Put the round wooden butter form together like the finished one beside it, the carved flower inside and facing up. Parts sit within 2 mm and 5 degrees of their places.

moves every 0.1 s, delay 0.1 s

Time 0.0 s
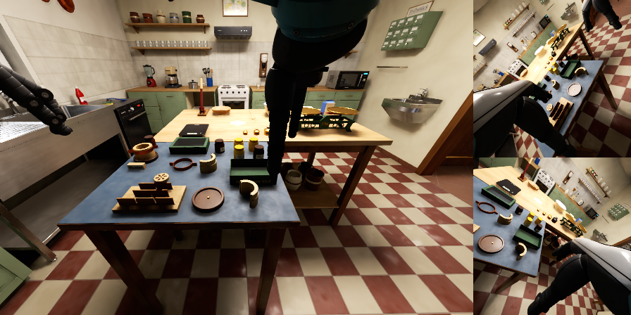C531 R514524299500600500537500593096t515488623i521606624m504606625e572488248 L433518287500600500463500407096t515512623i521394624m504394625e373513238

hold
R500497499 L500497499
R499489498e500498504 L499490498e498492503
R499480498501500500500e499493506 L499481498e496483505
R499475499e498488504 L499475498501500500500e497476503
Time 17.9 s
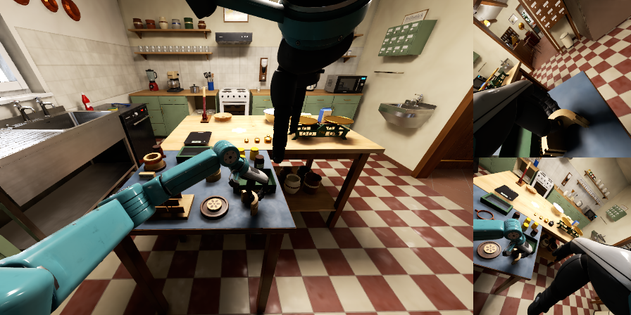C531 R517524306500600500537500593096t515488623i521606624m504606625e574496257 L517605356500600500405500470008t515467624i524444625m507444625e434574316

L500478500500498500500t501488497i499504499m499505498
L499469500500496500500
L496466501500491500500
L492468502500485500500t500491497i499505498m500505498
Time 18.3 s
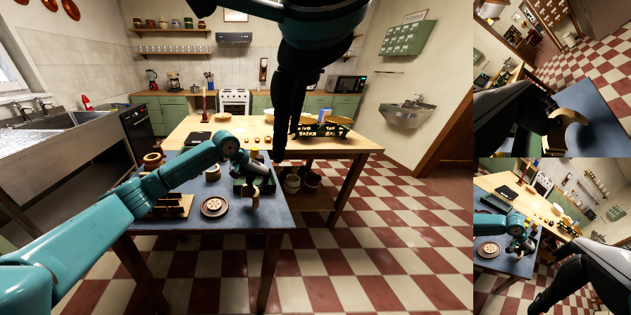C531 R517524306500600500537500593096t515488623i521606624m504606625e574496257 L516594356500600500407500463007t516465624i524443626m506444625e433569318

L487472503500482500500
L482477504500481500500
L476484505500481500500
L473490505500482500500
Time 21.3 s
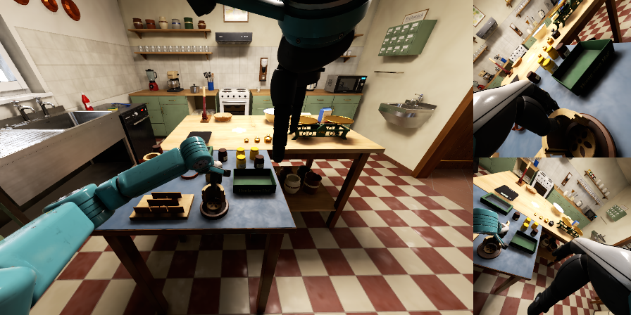C531 R517524306500600500537500593096t515488623i521606624m504606625e574496257 L479600364497600500482500402007t515466624i524444625m506444625e412571311

L501502496500500501500
L500501497
L500501498t501490497m500506497
L500503499
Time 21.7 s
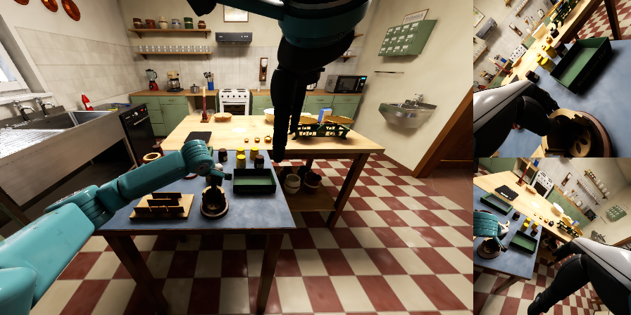C531 R517524306500600500537500593096t515488623i521606624m504606625e573496257 L480600363496600500482500402007t515466624i524444625m506444625e412572311

L500505500
L500506500
L500506501
L500504501
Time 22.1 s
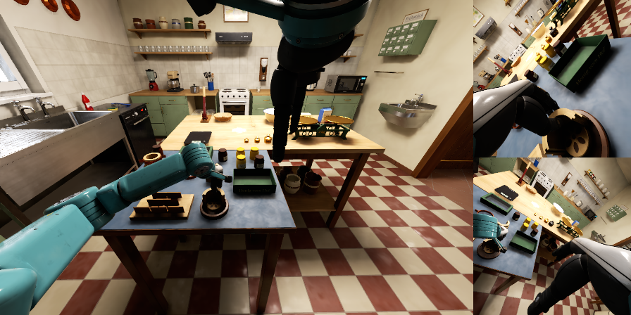C531 R517524306500600500537500593096t515488623i521606624m504606625e574496257 L480603363496600500482500402006t516466624i524444625m507445625e411573311

L500502500
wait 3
Lt501495499i500502500m499503499
L500501500t500501500i500501500m500501500
Li500499500m500499500
Lt500501500i500498500m500498500
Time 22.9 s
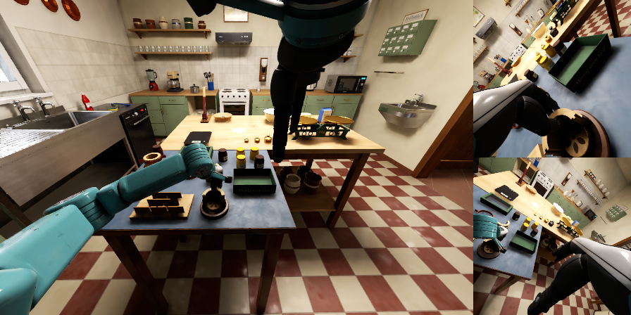C531 R517524306500600500537500593096t515488623i521606624m504606625e574496257 L480603363496600500482500402009t516468624i524444625m507444625e411573311

Lt500501500i500497500m500497500
Lt500502500i500497500m500497500
Lt500506500i500493500m500492500
Lt500504500i500493500
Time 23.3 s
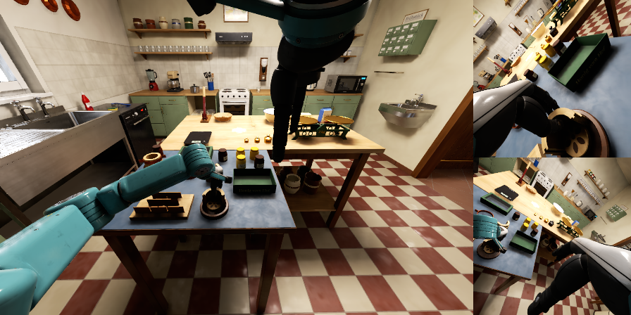C531 R517524306500600500537500593096t515488623i521606624m504606625e574496257 L480603363496600500482500402016t515470624i524439625m507440625e411573311

Lt500502500
L500499500m500498500
L500495500
L500489500
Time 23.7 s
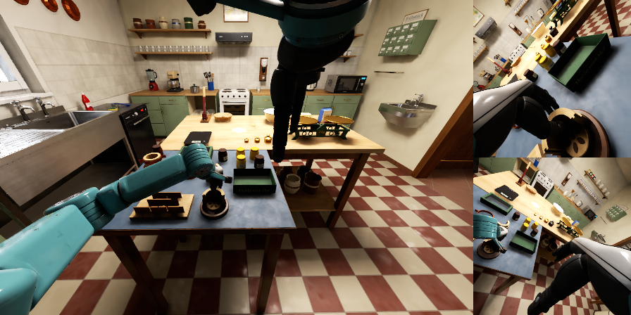C531 R517524306500600500537500593096t515488623i521606624m504606625e574496257 L480602363496600500482500402023t515472624i524434625m507435625e411572311

L500480503500499500500
L499475507500497500500t500501500i500498500m500498500
L497478516500492499500
L494486525500486499500i500499500
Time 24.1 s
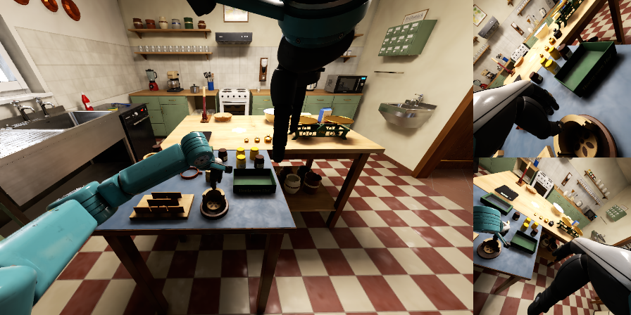C531 R517524306500600500537500593096t515488623i521606624m504606625e573496257 L479593366496600500488500401025t515473624i524433625m507433625e414569313

L493493530500483499500
L494497531500483499500e518492508
L494499531501482499500e518492508
L494500530501482499500
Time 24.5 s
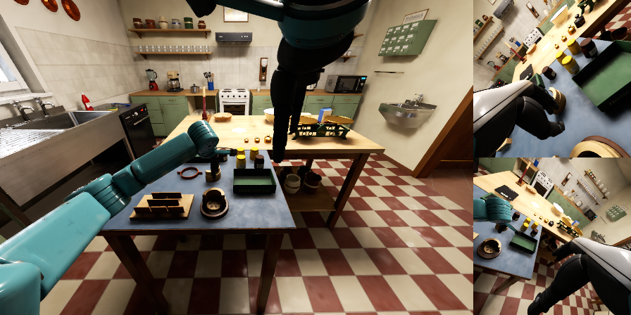C531 R517524306500600500537500593096t515488623i521606624m504606625e574496257 L477592377498600499510499400026t515473624i524433625m507433625e420567316

L494502530501482499500
L494501530501483499500
L494505528501485499500
L495508525501488500500
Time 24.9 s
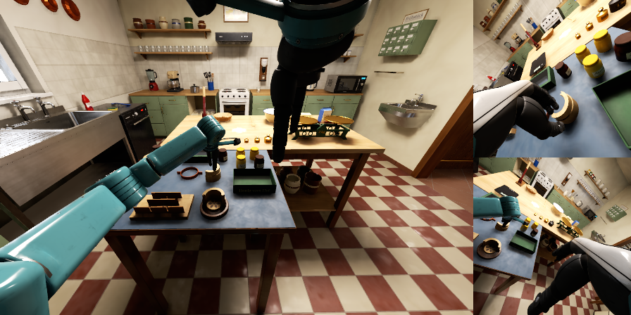C531 R517524306500600500537500593096t515488623i521606624m504606625e573496257 L474592390500600499535499406026t515473624i524433625m507432625e429564319

L496511516501493500500
L499511506
hold
L500502499
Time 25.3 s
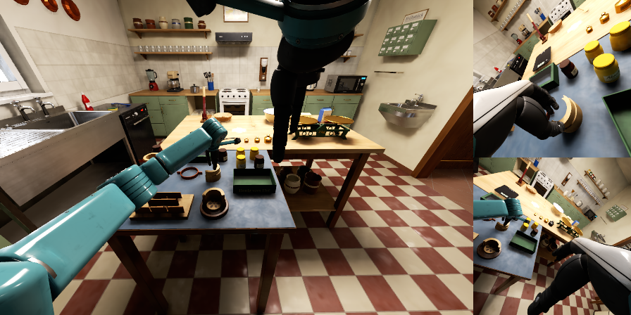C531 R517524306500600500537500593096t515488623i521606624m504606625e574496257 L473596396500600500543500410026t515473624i524433625m507432625e435564320

hold
hold
hold
L500504500
L499509500
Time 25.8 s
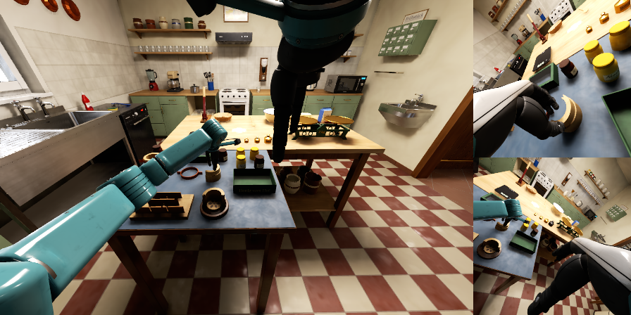C531 R517524306500600500537500593096t515488623i521606624m504606625e574496257 L473597396500600500543500410026t515473624i524433625m507432625e435564320

L499516499
L500520499t500497500i500503500m500503500
L500518500t500495500i500505500m500505500
L500512500i500505500
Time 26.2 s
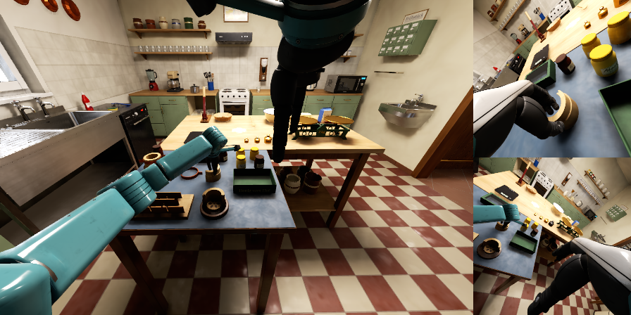C531 R517524306500600500537500593096t515488623i521606624m504606625e574496257 L473604395500600500543500410021t515471624i524435625m507435625e435568319

L500506500t500496500i500505500m500505500
Lt500496500i500505500m500505500
Lt500496500i500505500m500505500
Lt500496500i500506500m500505500
